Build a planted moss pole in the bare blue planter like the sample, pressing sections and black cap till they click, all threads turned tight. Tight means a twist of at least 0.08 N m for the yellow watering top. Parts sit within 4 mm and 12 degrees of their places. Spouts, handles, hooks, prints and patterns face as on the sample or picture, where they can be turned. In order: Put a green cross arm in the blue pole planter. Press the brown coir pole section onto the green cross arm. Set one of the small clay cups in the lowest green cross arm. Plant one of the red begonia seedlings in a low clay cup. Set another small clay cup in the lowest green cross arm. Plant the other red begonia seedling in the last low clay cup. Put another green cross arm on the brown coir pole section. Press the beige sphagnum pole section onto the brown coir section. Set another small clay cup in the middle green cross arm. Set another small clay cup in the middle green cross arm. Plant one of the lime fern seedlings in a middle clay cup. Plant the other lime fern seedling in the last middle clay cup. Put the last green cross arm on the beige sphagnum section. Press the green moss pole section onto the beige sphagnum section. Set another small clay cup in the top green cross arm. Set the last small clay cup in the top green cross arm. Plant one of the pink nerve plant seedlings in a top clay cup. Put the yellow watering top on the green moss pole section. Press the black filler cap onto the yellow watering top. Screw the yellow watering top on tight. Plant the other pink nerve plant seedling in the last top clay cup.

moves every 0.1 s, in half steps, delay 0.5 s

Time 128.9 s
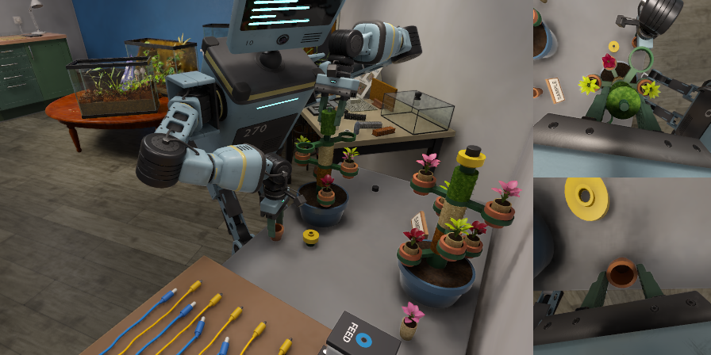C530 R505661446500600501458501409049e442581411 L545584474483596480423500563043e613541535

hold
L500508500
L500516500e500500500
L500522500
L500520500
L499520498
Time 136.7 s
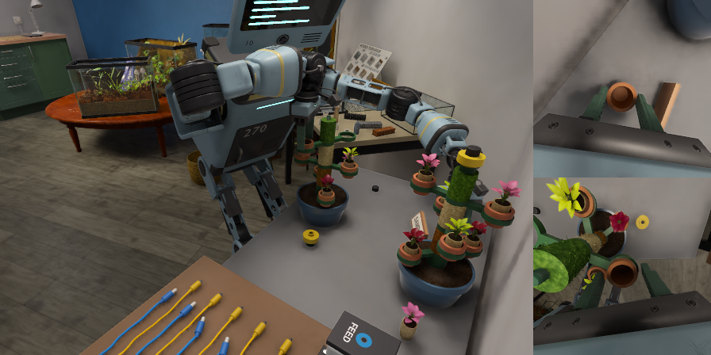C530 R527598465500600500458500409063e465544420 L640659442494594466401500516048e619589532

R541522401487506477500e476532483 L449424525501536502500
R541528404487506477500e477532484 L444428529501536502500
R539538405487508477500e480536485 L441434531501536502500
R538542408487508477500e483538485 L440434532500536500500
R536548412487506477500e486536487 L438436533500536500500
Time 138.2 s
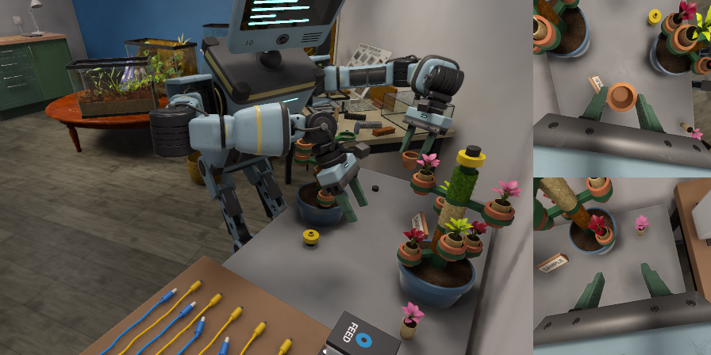C530 R553613402545585471445500416063e452565412 L604606461471594481445500584048e625565548

R524568447486506480500 L426458541502536499500e489472488
R519558458489504484500 L426464541503536501500
R516544470491502487500 L428472540501534502500
R509522484494502492500 L444494531498528501500
R505508497 L463512521500522500500
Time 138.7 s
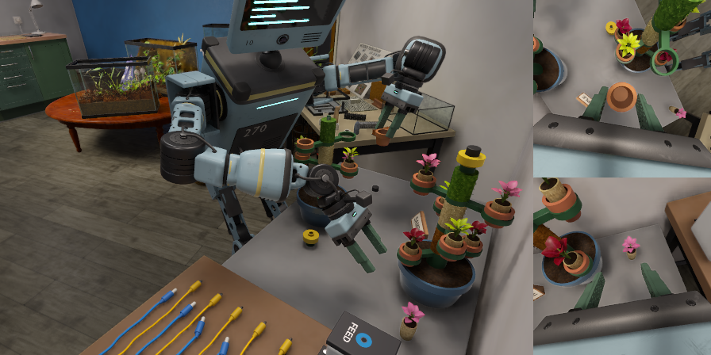C530 R561634381558568455439499421063e454581411 L583590472466594493480500598048e624559547

L482514510501512502500
L495506503
hold
hold
R515516490 L497518499
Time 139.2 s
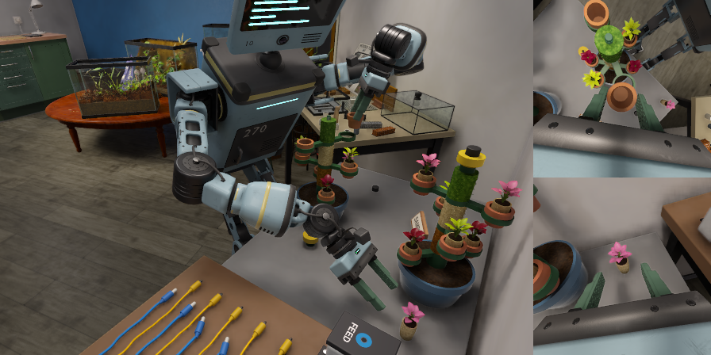C530 R565647370564556448437500423063e458594413 L565582482466594503509500600048e621554543

R530532477503500501500 L496536498501500502500
R538540471 L499542498e506514505
R537538469 L502538499e505514504
R530532477 L500532500e505514504
R522522482 L499526498498500501500
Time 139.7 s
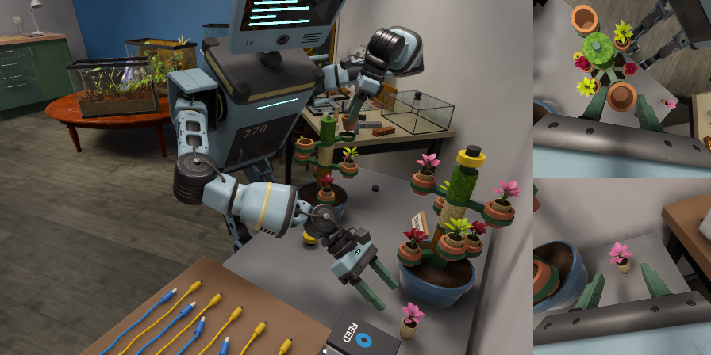C530 R566647370564556447436500423063e458595414 L562584484466594505517500599048e621555542

R512510489 L499514498
hold
hold
hold
hold
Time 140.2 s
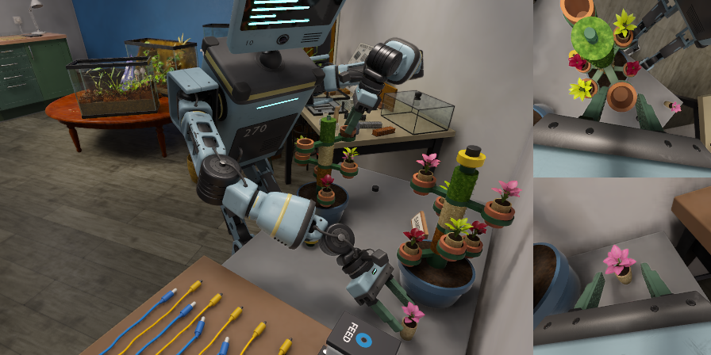C530 R574656364564556448436501423063e472599419 L562593484466594506517500599048e623559543

R500500500500500500469 L500502500500500500515
hold
hold
hold
hold
hold
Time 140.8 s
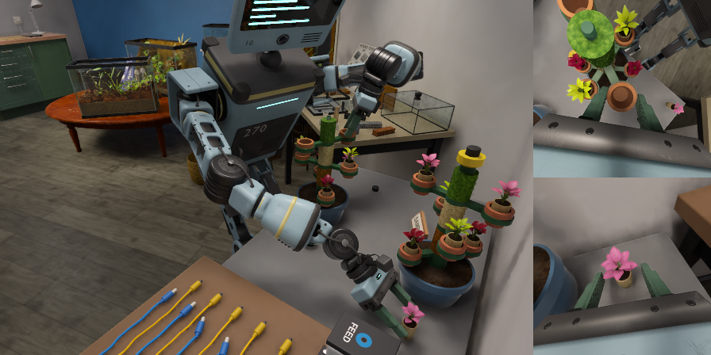C530 R576658362564556448436501423063e475599420 L561596484465594505517501599048e623560543

hold
hold
R500500500500500500497
hold
hold
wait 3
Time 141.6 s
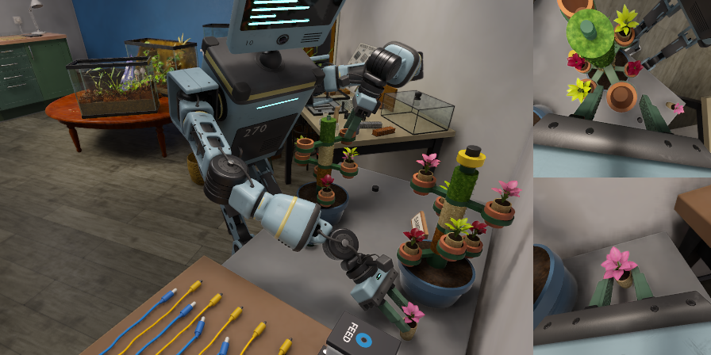C530 R576658362564556448436501423032e475599420 L561596484465594505517501599063e623561543

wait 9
R496474501 L502472503
R488450504502504503500 L504446509502504499500
R478446508506516508500 L514442527501514497500
R471462510510526510500 L526456548499526496500
R469468512512532511500e497464492 L536484563498534497500
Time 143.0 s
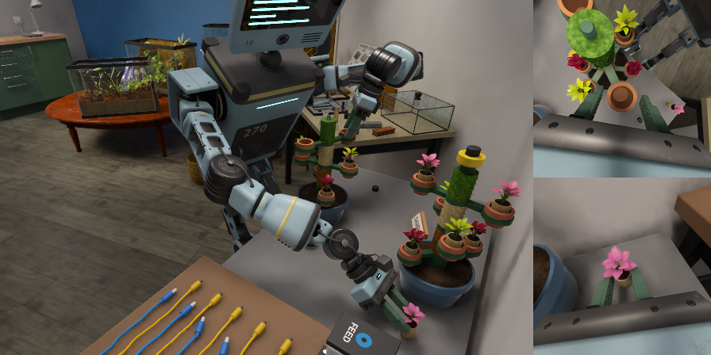C530 R576658362564556448436501423029e475599420 L561596484465594505517501599063e623561543

R467470513512534511500 L538512566500536500500
R467470516511534509500 L535534565502536503500e516526552
R465470517513534508500 L532546560505534507500
R464470518512536506500 L529552556507534510500
R465472519512536506500 L526558552510532510500
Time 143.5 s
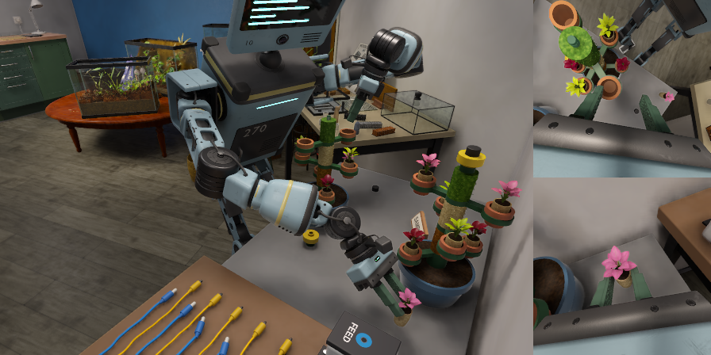C530 R571647364553563443426501432029e471592417 L566585491468594509530501595063e623557546

R466474521511536505500 L525562551510532510500
R466472521509536503500 L523562547511532512500
R467472523509536503500 L522564546514530513500
R468472524508536502500 L521566544515530511500e501532516
R468472524507536500500e509480503 L518566541518528512500e502530511
